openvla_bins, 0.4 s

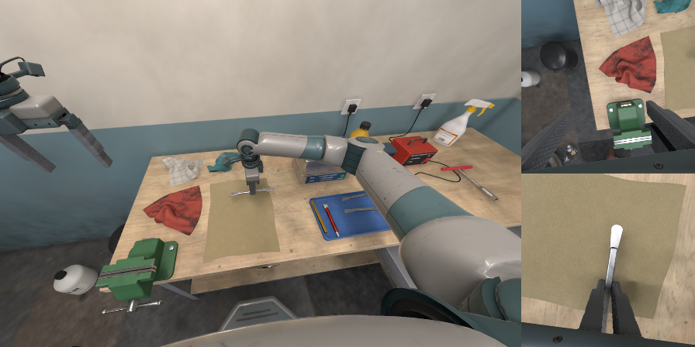R -36 73 752, 1 67 74, -15 -73 66, 12. L -473 -24 448, 0 67 75, 99 -10 9, 128. Base. Head -8 48. Camera 1579, 0 -67 -75

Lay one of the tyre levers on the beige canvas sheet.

99 136 148 128 128 128 0 128 128 128 128 128 128 255 128 128 128 128 128
